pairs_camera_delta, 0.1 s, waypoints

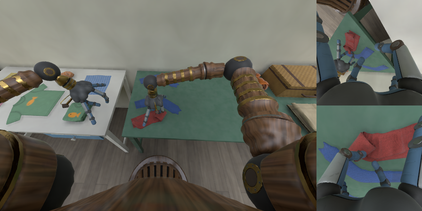R -18 40 805, 8 59 80, -84 -39 38, 30, tips 0 -25 179, 144 0 159, 0 25 179, -146 0 157. L -363 -17 681, 43 47 77, -90 30 32, 51, tips 0 35 179, 146 0 157, 0 -35 179, -146 0 158. Base. Head 0 56. Camera 1546, 0 -55 -83

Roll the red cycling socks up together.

R: position x=+5 y=-1 z=-11 rotation rx=-1.0 ry=+0.8 rz=-0.5 grip=-1 thumb thumb_x=+0 thumb_y=+0 thumb_z=+0 index index_x=+2 index_y=+0 index_z=-2 middle middle_x=+0 middle_y=+0 middle_z=+0 ring ring_x=+0 ring_y=+0 ring_z=+0 | L: position x=+0 y=+0 z=+0 rotation rx=+0.0 ry=-0.2 rz=+0.0 grip=+1 thumb thumb_x=+0 thumb_y=+1 thumb_z=+0 index index_x=+0 index_y=+0 index_z=+0 middle middle_x=+0 middle_y=+0 middle_z=-1 ring ring_x=+0 ring_y=+0 ring_z=+0 | base forward=+0 left=-1 turn_left=+0.0 | head pan=+0.2 tilt=+0.0
